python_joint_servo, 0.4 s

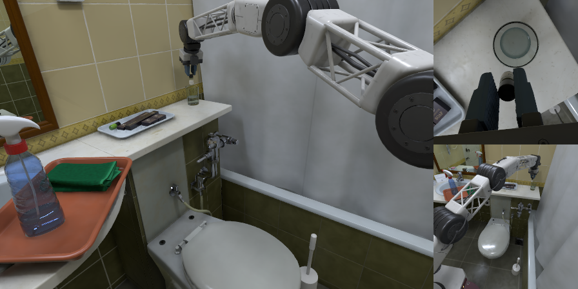R joints -64 59 2 36 0 63 1, 584 1171 1012, 15 31 -94, 90 -44 0, 19. Camera -345 309 1240, 71 55 -44, 60 -80 -4
arm.servo_j([-1.123, 1.028, 0.041, 0.627, -0.004, 1.095, 0.011])
arm.gripper.move(0.019)

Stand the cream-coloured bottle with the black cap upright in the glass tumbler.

arm.servo_j([-1.110, 1.179, -0.023, 0.457, 0.001, 1.179, -0.002])
arm.gripper.move(0.014)
